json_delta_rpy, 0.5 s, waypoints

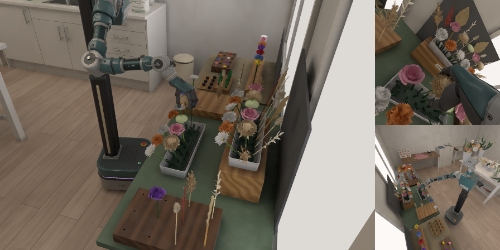R 475 -553 200, 7 -22 -97, 96 -24 12, 47, tips 15 14 125, 22 78 125, 4 74 125, -13 71 122, -28 73 109. Base. Camera 494 -1661 893, -1 81 -59, 100 3 3

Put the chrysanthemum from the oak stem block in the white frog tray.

{"arm": {"position": {"x": 4.7, "y": -9.8, "z": -23.9}, "rotation": {"roll": 0.1, "pitch": 0.0, "yaw": 0.0}, "grip": 0.47, "thumb": {"thumb_x": 0.2, "thumb_y": 1.3, "thumb_z": 0.0}, "index": {"index_x": 0.0, "index_y": -1.0, "index_z": 0.0}, "middle": {"middle_x": 0.0, "middle_y": 0.1, "middle_z": 0.0}, "ring": {"ring_x": 0.0, "ring_y": -0.1, "ring_z": 0.0}, "little": {"little_x": 0.1, "little_y": -0.2, "little_z": 0.0}}, "base": {"forward": 0.0, "left": -0.2, "turn_left": 0.0}}
